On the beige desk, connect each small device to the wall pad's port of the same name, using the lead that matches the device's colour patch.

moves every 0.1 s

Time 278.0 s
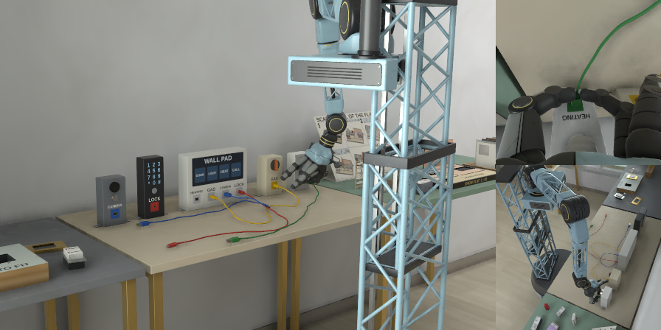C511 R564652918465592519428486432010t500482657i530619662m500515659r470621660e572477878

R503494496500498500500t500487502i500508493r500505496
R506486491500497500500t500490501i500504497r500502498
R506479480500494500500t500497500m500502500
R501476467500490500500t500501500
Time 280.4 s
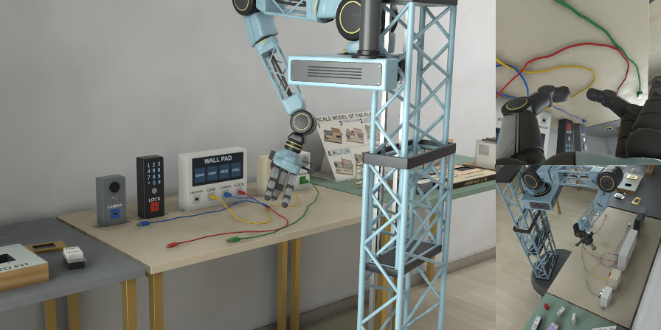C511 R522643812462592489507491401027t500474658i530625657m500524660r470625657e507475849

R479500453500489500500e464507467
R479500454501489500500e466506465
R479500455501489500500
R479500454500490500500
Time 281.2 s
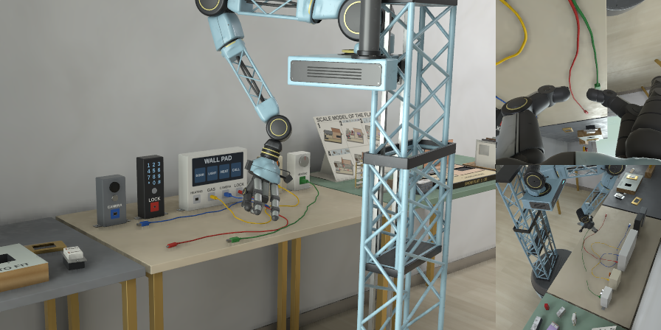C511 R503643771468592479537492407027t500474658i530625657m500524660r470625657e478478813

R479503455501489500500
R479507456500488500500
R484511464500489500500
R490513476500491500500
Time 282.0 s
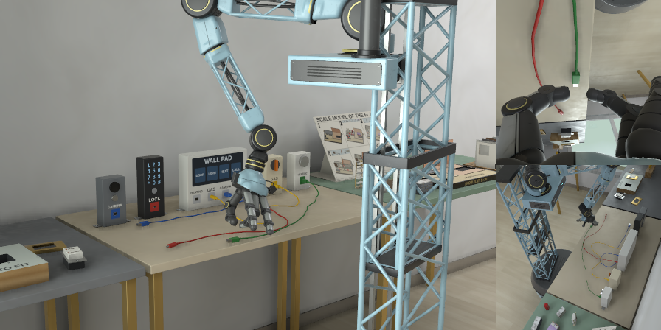C511 R494649752472593474555493417027t500474658i530625657m500524660r470625657e468480790

hold
R500506500
R499512500
R499519500e499519502
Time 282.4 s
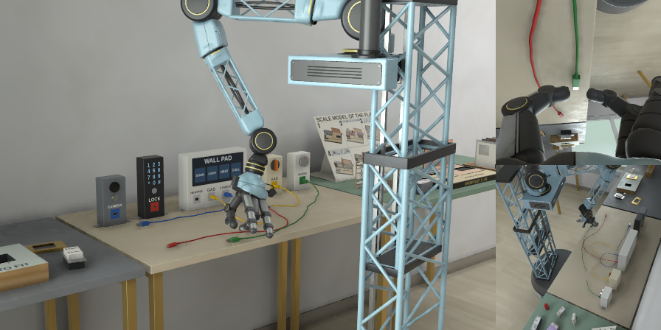C511 R494652752472592474555493417027t500474658i530625657m500524660r470625657e468483790

R498523501e500524503
R499520501e500521502
R499514500e500515500
R500507500
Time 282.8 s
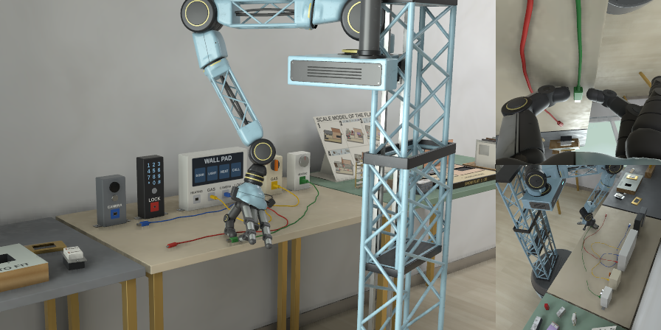C511 R493660753472592474555493416026t500474657i530625657m500524660r470625657e468491791

hold
hold
Rt500500501m500498500
R500501499t500504501m500495500
R500502498m500495500
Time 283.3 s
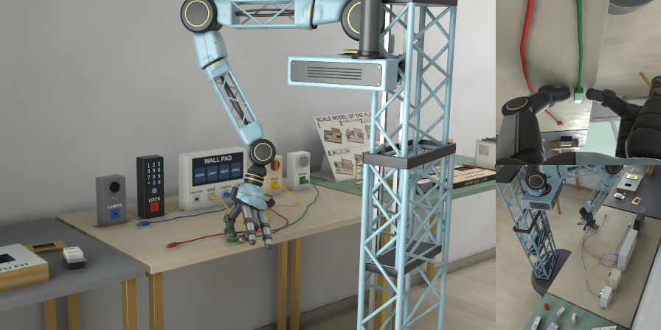C511 R493660753472593474555493416024t500475658i530625657m500522660r470625657e468491790

Rt500504500m500495500
Rm500495500
R501501499t500502501m500495500
Rt500503501m500495500
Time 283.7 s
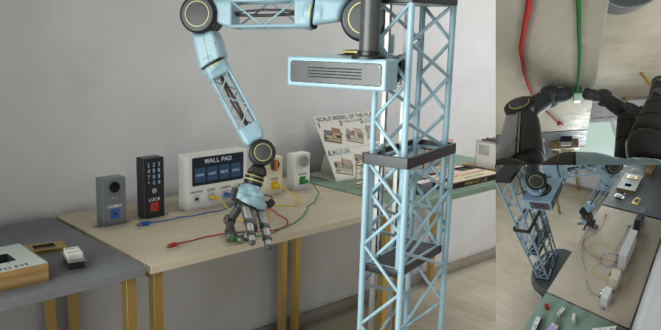C511 R493660752472593474555494416014t500479657i530625657m500516660r470625657e467492790

Rt500499501m500499500
Rt500502499i500498502m500495497r500498502
Rt500505497i500493506m500490494r500493506
Rt500507496i500493506m500486492r500493506
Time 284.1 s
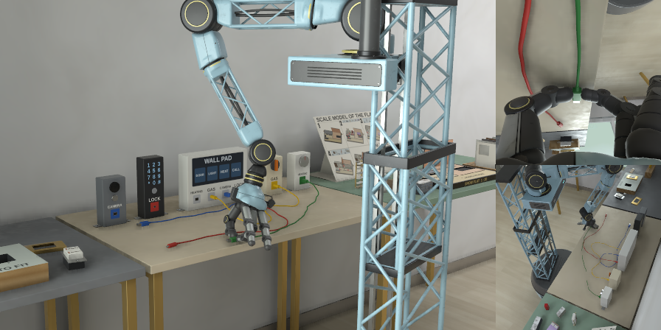C511 R493660752472593474555493417011t500480657i530621660m500514659r470621660e467492790

R500501500i500492506r500492506
R500501500t500508497i500492506m500487493r500492506
Ri500492506r500492506
Ri500492505r500492505
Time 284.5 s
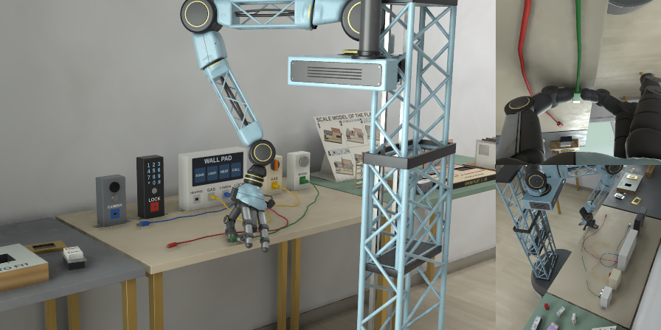C511 R493660752472593474555493416010t500480656i530611668m500514659r470611668e467492790

Ri500492505r500492505
Ri500492505r500492505
Rt500510496i500492505m500483491r500492505
R500498499t500517491i500495503m500473482r500495503
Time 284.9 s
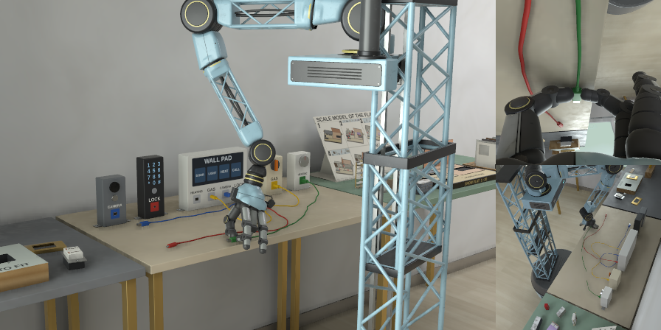C511 R493660752472593474555493416010t500480656i530601674m500513659r470601674e467492790

R500494500t500521487m500467475r500497501
R500488501500502500500t500520488i500498501m500468477r500498501
R499483505500505500500t500518490i500496502m500471481r500495502
R496475514500511500500t500515492i500493503m500476485r500491504
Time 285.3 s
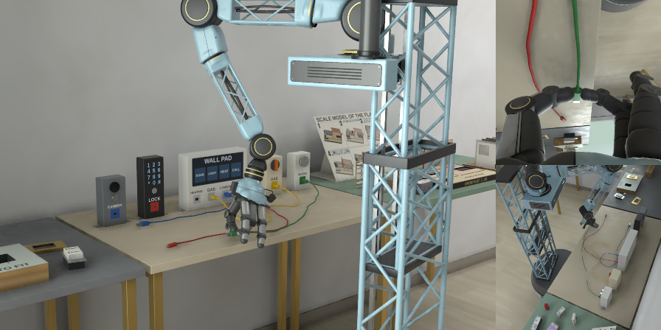C511 R493654754471593476550493414009t500481657i530598675m500513660r470597675e468487790

R493470525500516500500t500511495m500481489
R490474535500518500500e515470533
R488483540500518500500t500514493i500498500m500477486r500499500e517477536
R488489542500518500500t500516491i500499500m500474483r500502499e517483533
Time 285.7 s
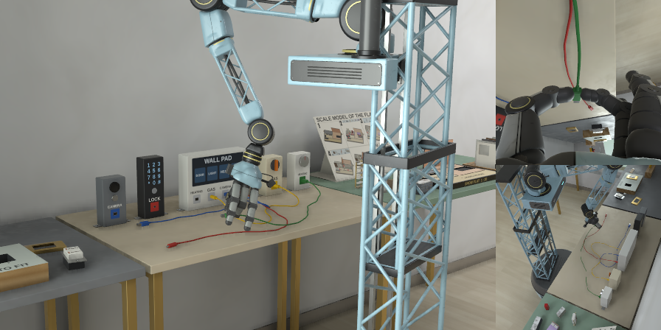C511 R488644769466593484525493403009t500481657i530592677m500513660r470591678e473475803

R488493541500519500500t500518489i500501499m500471480e516486530
R489496539500519500500t500520488m500468477r500503499e515490527
R489498537501518500500t500522486m500465473e514493523
R489499536501518500500e512493519
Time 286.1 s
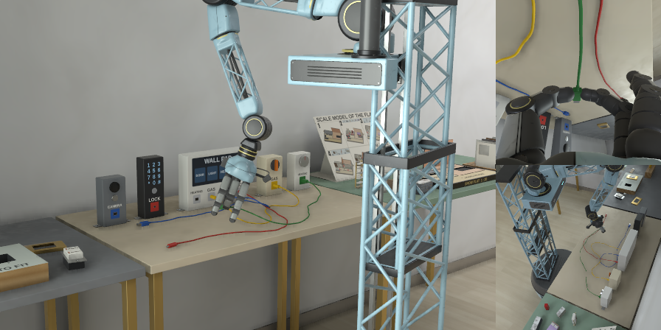C511 R483643786463593495498493400009t500481657i530594676m500513660r470594677e480470815

R490500536501518500500e512495518
R490500536501518501500e511495517
R490500536501519501500
R489501538500519500500
